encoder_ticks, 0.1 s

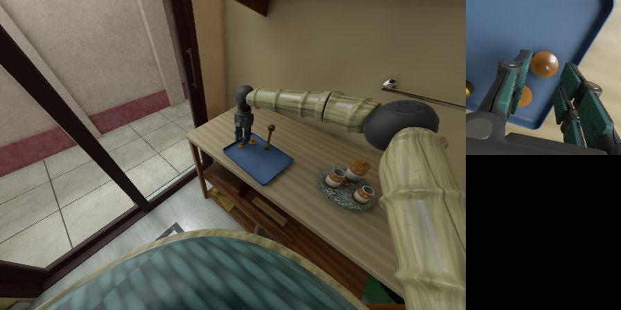R joints 102 -11 76 74 106 78 -93, 663 378 69, 0 0 -100, 9 100 0, 38. Torso joints 553. Camera 115 47 602, 56 41 -72, 59 -81 0
3205,1918,2909,2890,3254,2930,995,38,553

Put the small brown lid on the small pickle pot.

3200,1917,2906,2889,3252,2927,996,25,553
